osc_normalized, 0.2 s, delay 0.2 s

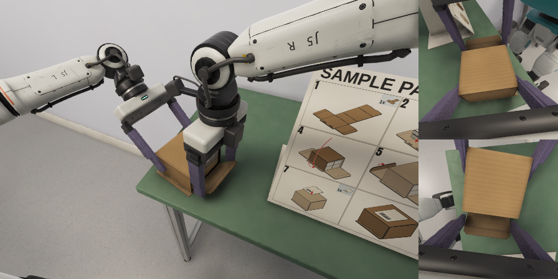R 405 67 48, 0 -1 -100, 92 -40 0, 107. L 453 174 39, -28 -65 -71, -92 40 0, 114. Base. Head 14 46. Camera 148 19 427, 67 17 -72, 24 -97 0

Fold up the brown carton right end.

[0.001, 0.002, -0.002, -0.002, -0.006, 0.010, -0.90, 0.000, 0.000, 0.000, 0.000, 0.000, 0.000, -0.64, 0.000, 0.000, 0.000, 0.000, 0.000]
